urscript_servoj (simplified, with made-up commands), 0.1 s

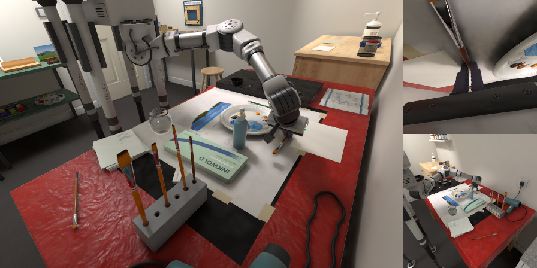R joints -36 99 113 79 105 95 -133, 835 139 16, 0 62 -79, -100 0 0, 7. Torso joints 527. Base. Camera 975 -490 417, -55 62 -56, 77 64 -4
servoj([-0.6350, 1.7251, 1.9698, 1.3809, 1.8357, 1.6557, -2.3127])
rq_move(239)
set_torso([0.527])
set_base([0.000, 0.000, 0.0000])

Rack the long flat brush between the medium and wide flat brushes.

servoj([-0.6352, 1.7237, 1.9705, 1.3806, 1.8353, 1.6549, -2.3123])
rq_move(255)
